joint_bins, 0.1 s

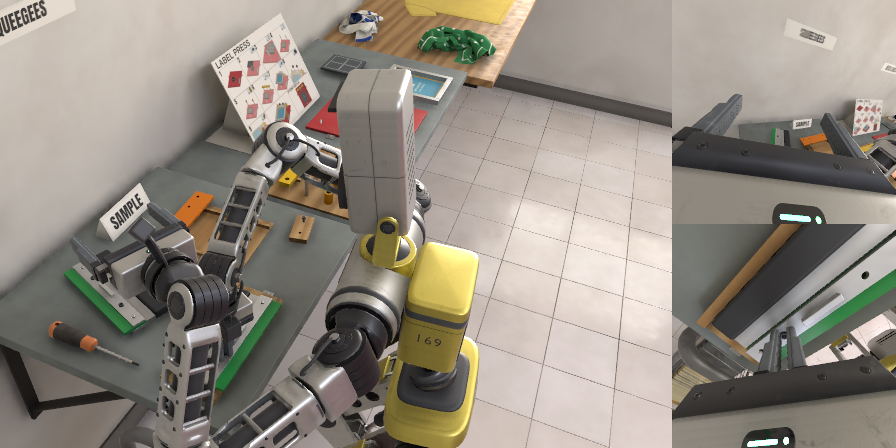R joints 120 -16 -106 87 -57 70 125, 304 152 895, 0 0 -100, -54 -84 0, 10. L joints 66 57 5 124 -98 81 23, 399 259 1258, 86 -50 -7, -50 -87 2, 110. Torso joints 300. Base. Camera -77 853 1861, 19 -75 -63, -96 -29 5

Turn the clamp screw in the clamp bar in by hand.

133 126 123 127 137 124 165 0 128 128 128 128 128 128 128 255 128 128 128 128
